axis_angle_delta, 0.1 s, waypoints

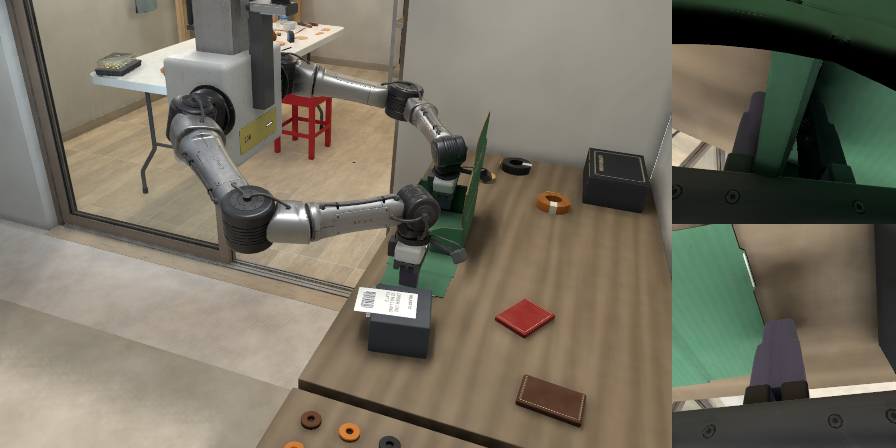R 600 -310 41, 0 0 -100, 2 -100 0, 0. L 591 112 31, 0 32 -95, 3 -95 -32, 26. Base. Camera 802 -1311 739, -30 82 -49, 93 36 3

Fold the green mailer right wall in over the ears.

right position: -0.1 0.0 0.1; rotation: -0.12 -0.99 -0.05 0.3
left position: 0.0 0.0 -0.2; rotation: 0.96 0.27 0.02 1.1; gripper: 1.8
base: 0.0 0.0 0.0
